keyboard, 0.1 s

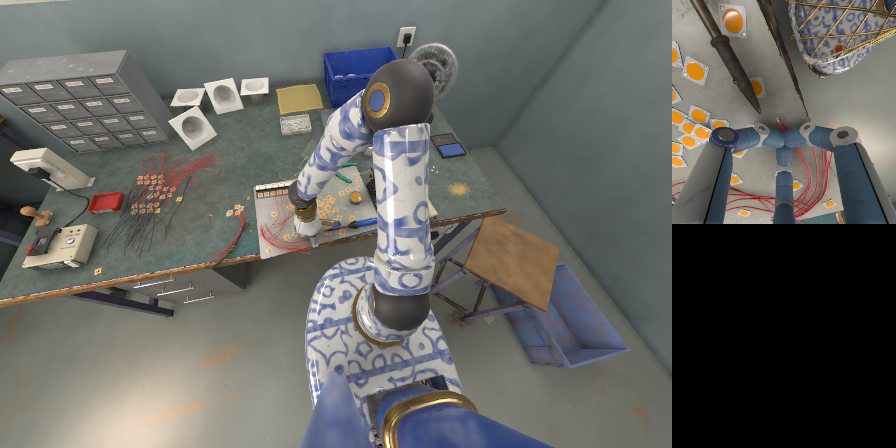R -86 714 347, 0 100 0, -64 -1 -77, 0, tips 0 -7 133, 7 4 132, -7 5 133. Base. Camera 1480, 0 87 49, 100 0 0

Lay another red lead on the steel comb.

> z14 thumb 0 -1 0 middle -1 1 0
